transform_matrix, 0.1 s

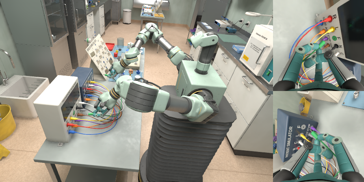R 570 -242 995, 67 -15 -73, -72 15 -68, 15, tips 0 28 102, 9 1 144, -9 1 144. L 572 161 994, 66 16 -74, 72 16 68, 15, tips 0 -29 103, 8 -2 145, -9 -4 146. Base. Camera 357 798 1614, 0 -82 -58, -100 -6 7
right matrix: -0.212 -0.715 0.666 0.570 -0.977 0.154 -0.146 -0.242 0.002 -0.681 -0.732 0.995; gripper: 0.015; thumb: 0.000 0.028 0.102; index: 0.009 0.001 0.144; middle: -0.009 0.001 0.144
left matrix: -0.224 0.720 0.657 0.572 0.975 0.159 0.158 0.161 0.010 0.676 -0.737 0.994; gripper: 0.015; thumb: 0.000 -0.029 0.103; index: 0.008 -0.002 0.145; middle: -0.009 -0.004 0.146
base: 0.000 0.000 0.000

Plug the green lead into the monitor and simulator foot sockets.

right matrix: -0.057 -0.729 0.682 0.607 -0.998 0.046 -0.034 -0.234 -0.007 -0.683 -0.731 0.980; gripper: 0.000; thumb: 0.000 0.029 0.102; index: -0.004 0.000 0.138; middle: 0.005 -0.001 0.137
left matrix: -0.078 0.734 0.675 0.609 0.997 0.058 0.051 0.146 -0.002 0.677 -0.736 0.979; gripper: 0.000; index: -0.005 -0.002 0.138; middle: 0.004 -0.002 0.139
